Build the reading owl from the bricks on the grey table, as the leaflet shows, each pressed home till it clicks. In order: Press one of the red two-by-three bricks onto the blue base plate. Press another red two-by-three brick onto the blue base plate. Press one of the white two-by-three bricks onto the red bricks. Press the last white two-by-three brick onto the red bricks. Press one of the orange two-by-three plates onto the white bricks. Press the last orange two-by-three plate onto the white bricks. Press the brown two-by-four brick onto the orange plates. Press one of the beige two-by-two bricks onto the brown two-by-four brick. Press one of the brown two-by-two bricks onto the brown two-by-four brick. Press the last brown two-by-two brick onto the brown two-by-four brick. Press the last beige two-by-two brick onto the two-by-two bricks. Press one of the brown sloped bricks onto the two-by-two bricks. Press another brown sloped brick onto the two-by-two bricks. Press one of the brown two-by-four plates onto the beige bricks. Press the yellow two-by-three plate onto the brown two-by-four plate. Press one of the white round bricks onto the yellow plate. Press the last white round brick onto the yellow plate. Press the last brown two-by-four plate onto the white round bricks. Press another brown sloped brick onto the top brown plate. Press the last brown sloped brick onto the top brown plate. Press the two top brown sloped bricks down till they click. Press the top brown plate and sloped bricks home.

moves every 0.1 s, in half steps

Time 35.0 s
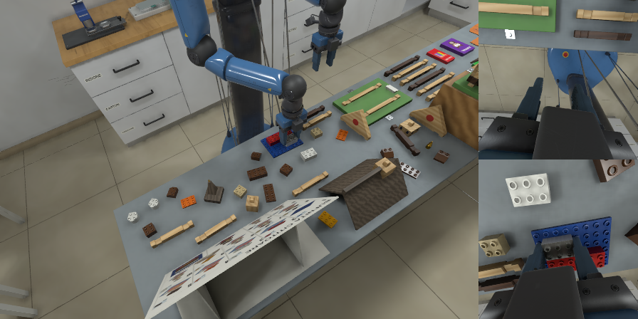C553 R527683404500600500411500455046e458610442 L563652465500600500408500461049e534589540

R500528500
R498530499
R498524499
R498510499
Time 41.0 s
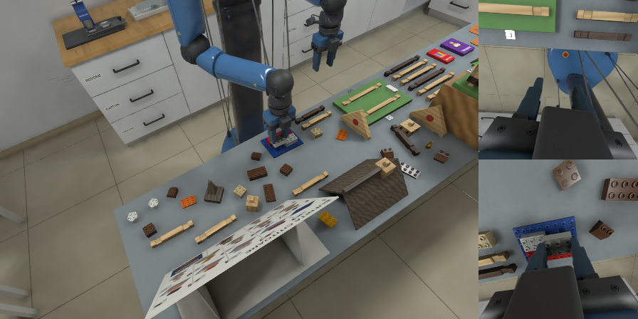C553 R516673398500600500411500455041e452610446 L563652465500600500408500461049e534589540

hold
hold
R500508500
R500516500500498500500
R500524500
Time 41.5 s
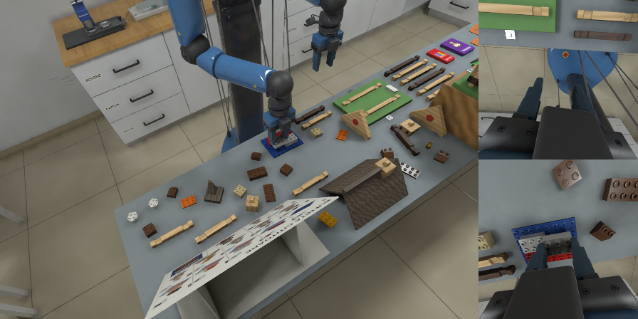C553 R516675398500600500411500454041e452610446 L563652465500600500408500461049e534589540

R502526501
R501518503
R501508504
R501504504
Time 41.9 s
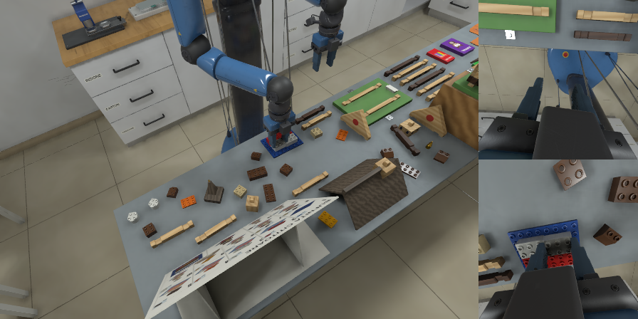C553 R516679399500600500411500454041e452610446 L563652465500600500408500461049e534589540

R499504502500500500510
R500502500500500500506
hold
hold
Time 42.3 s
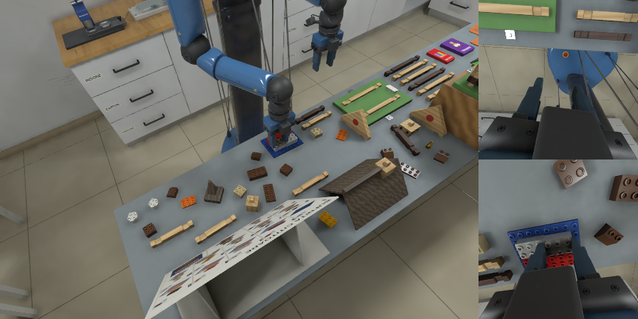C553 R516680399500600500411500454050e452610446 L563652465500600500408500461049e534589540

R500500500
R500492500
R500486500
R500490500
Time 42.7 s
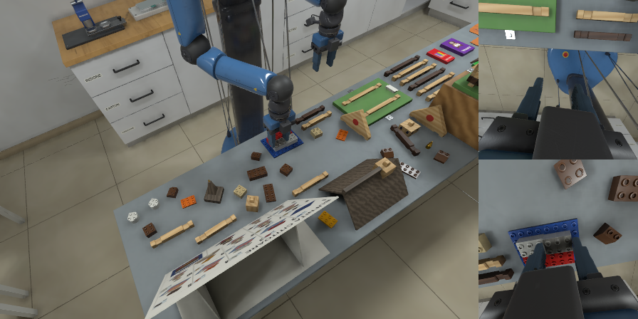C553 R516678399500600500411500454047e452610446 L563652465500600500408500461049e534589540

R501496498
hold
R500500500500500500480
R500500500
hold
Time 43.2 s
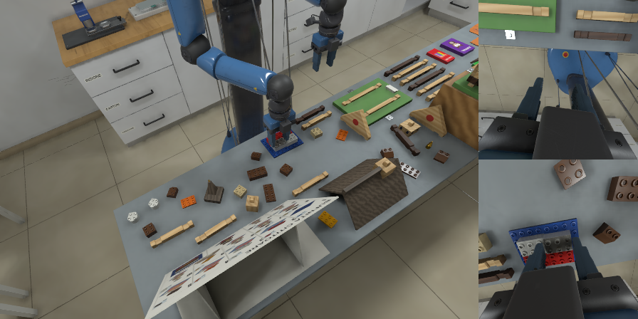C553 R516678399500600500411500454047e452610446 L563652465500600500408500461049e534589540

hold
hold
hold
R500502500
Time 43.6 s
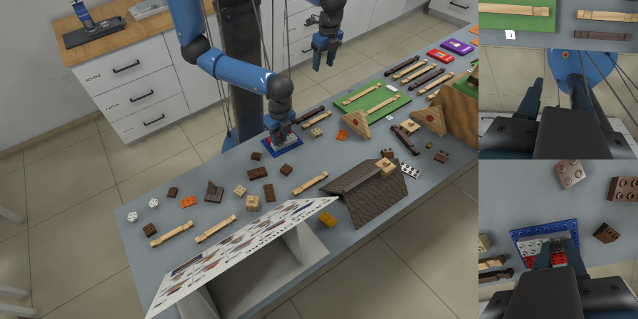C553 R516678399500600500411500454027e452610446 L563652465500600500408500461049e534589540

R500506500
R500508500
R500508500
R500510500
